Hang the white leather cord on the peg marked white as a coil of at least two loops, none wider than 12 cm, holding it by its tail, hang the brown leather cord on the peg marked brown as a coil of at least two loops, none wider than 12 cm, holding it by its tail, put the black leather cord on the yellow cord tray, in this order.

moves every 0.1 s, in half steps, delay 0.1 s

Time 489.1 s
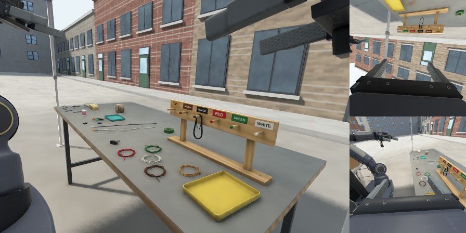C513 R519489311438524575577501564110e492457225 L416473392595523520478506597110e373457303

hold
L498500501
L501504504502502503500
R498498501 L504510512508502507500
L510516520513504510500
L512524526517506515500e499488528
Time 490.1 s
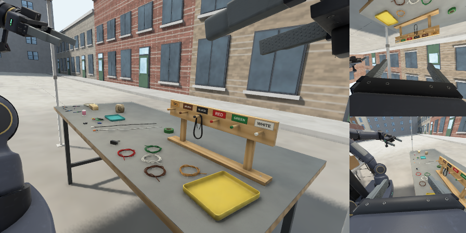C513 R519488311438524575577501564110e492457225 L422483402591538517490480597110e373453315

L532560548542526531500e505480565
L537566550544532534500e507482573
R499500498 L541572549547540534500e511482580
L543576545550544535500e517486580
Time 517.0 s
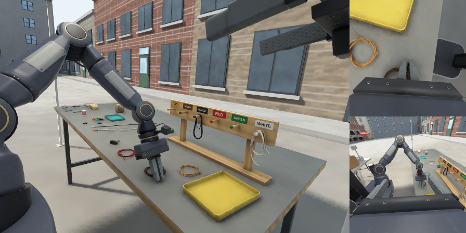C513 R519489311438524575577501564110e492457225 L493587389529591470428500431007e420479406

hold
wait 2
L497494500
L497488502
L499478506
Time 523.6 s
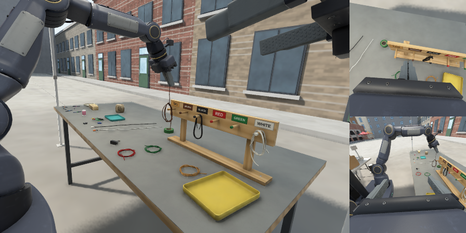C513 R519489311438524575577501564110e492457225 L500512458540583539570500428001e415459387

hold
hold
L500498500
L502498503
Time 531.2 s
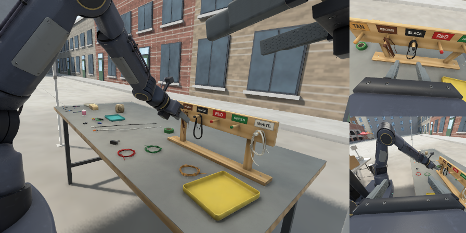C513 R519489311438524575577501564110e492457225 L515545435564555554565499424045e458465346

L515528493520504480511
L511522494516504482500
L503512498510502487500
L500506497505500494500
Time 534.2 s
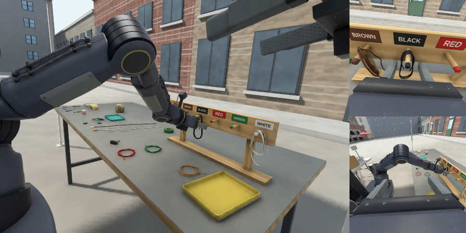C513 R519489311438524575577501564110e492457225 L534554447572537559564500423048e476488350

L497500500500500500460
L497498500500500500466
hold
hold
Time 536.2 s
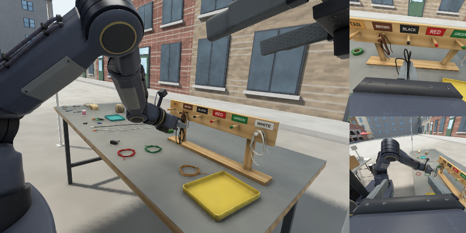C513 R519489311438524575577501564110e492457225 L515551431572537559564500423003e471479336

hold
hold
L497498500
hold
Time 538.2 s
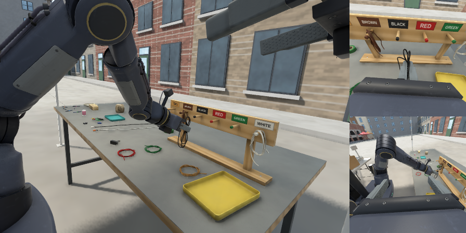C513 R519489311438524575577501564110e492457225 L521552419571549550557502418003e466472332

L541512410487520528500
L537508418487518525500
L530508431487516523500
L526510439489514521500
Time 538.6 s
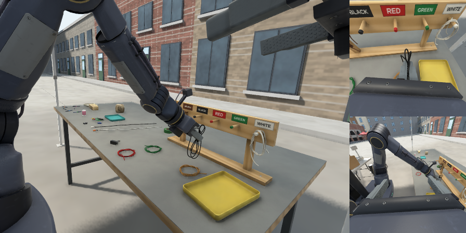C513 R520489310438524575577501564110e492457225 L529555402566567536545504411003e454461339

L519508452492512516500
L516500465495508509500
L512496470495508506500
L509498470495508506500
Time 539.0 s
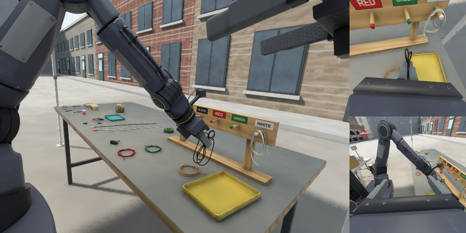C513 R519489311438524575577501564110e492457225 L533555394561574529539504408003e443457363

L511500469496508508500
L511502466495508509500
L520508454493510513500
L529516429489516521500
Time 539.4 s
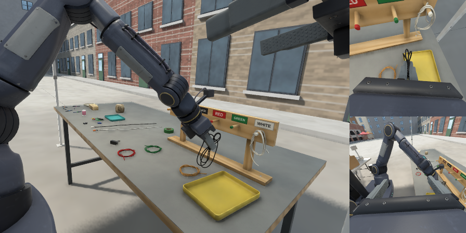C513 R519489311438524575577501564110e492457225 L537556387557579522533503406003e442461372

L532532427489516521500
L525552445489512516500
L517566469495508509500
L509566488
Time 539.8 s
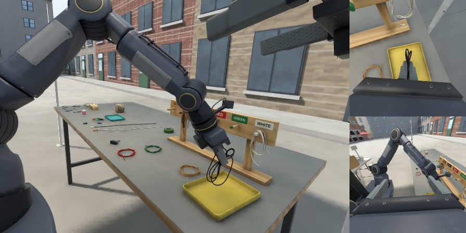C513 R520489311438524575577501564110e492457225 L543566375548587512525500403003e451469376

L503564498
L501562502
L501556502
L501546502
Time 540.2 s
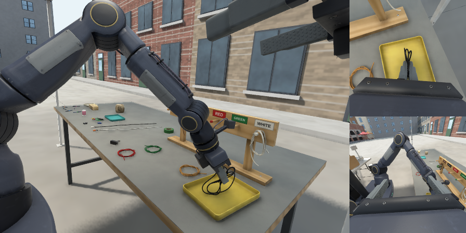C513 R519489311438524575577501564110e492457225 L544579375548587512524500403003e458474374

L500532500
hold
L497502500
hold
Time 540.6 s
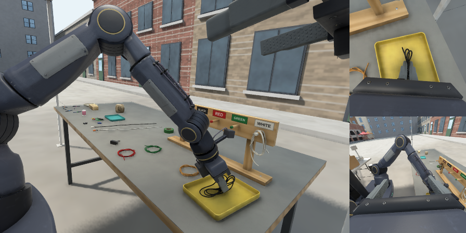C513 R519489311438524575577501564110e492457225 L544584375548587512524500403003e461476372

hold
hold
L497498500500500500532
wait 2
L498498501
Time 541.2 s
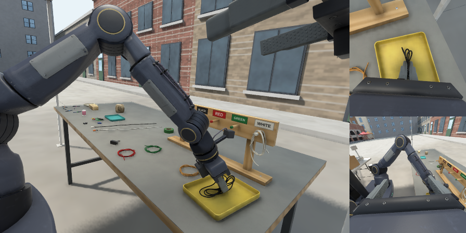C513 R519489311438524575577501564110e492457225 L544584375548587512524500403014e461476372

hold
hold
hold
hold
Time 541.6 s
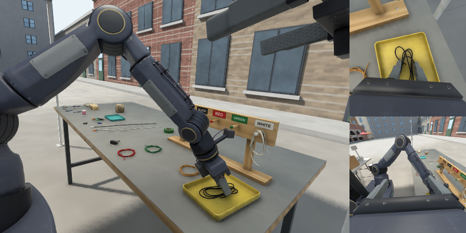C513 R519489311438524575577501564110e492457225 L544584375548587512524500403035e461476372

L497492500
L497478500
L497460500
L497444500
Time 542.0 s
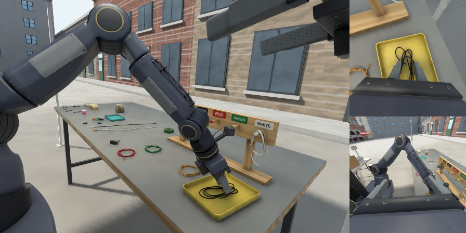C513 R520489311438524575577501564110e492457225 L544580375548587512524500403035e459475373

L494432499
L489424499
L486420498
L485424497
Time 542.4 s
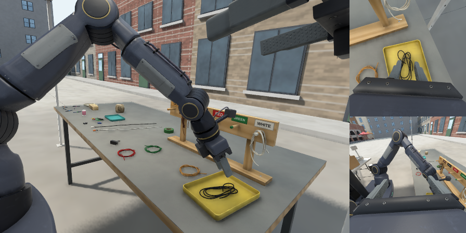C513 R519489311438524575577501564110e492457225 L542564375548587512524500403035e450468375

L488434497
L489452499
L492472499
hold
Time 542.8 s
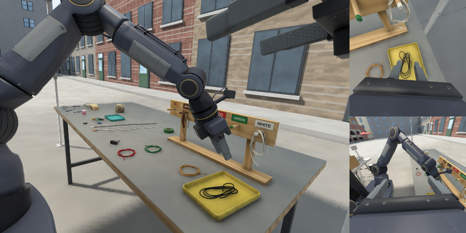C513 R519489311438524575577501564110e492457225 L540554374548587512524500403035e444464375

hold
L499498498
hold
hold
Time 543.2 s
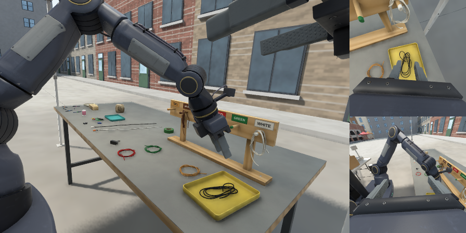C513 R519489311438524575577501564110e492457225 L540554374548587512524500403035e444464375

hold
hold
hold
hold
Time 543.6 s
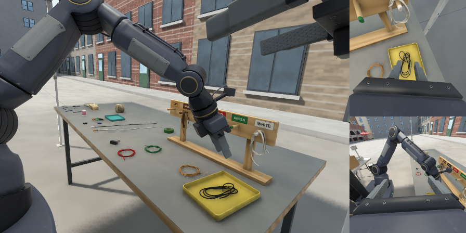C513 R519489311438524575577501564110e492457225 L540554374548587512524500403035e444464375

done
